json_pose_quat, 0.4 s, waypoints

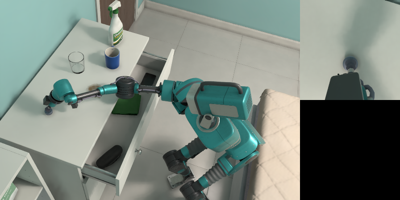R 710 -425 228, 49 -19 -85, -24 -97 7, 40. Camera 709 462 1405, -32 -51 -80, -89 44 8
{"arm": {"position": [0.710, -0.425, 0.228], "rotation": [0.067, 0.955, -0.109, 0.266], "gripper": 0.040}}

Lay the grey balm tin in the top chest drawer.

{"arm": {"position": [0.671, -0.427, 0.223], "rotation": [0.064, 0.955, -0.113, 0.268]}}
